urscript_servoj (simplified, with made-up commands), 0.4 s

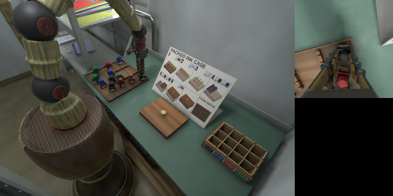R joints -33 15 34 92 0 38 25, 493 299 82, 0 0 -100, 13 -99 0, 25. Torso joints 259. Base. Camera 231 -543 715, 23 66 -72, 94 -35 -2
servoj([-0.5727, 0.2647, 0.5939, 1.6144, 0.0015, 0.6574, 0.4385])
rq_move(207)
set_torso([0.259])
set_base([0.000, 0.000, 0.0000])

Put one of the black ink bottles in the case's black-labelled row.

servoj([-0.5684, 0.2632, 0.5955, 1.6172, 0.0025, 0.6546, 0.4337])
rq_move(226)
set_base([0.000, 0.000, 0.0001])
